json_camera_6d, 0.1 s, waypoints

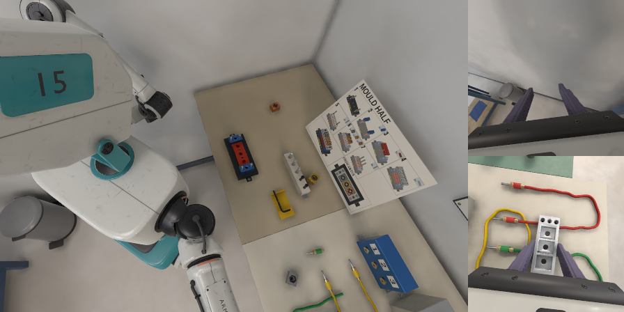R 329 593 692, 10 72 69, -96 26 -13, 58. L -378 -167 858, -62 -7 78, 68 -55 49, 67. Base. Camera 1780, 1 -42 -91
{"right": {"position": [0.329, 0.593, 0.692], "rotation": [0.272, 0.644, -0.715, -0.957, 0.256, -0.134], "gripper": 0.058}, "left": {"position": [-0.378, -0.167, 0.858], "rotation": [-0.396, -0.831, -0.391, 0.678, -0.552, 0.486], "gripper": 0.067}, "base": [0.000, 0.000, 0.000]}

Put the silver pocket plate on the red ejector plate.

{"right": {"position": [0.349, 0.572, 0.669], "rotation": [0.275, 0.636, -0.721, -0.956, 0.263, -0.133], "gripper": 0.045}, "left": {"position": [-0.377, -0.167, 0.857], "rotation": [-0.397, -0.828, -0.395, 0.682, -0.554, 0.477], "gripper": 0.067}, "base": [0.000, 0.000, 0.000]}
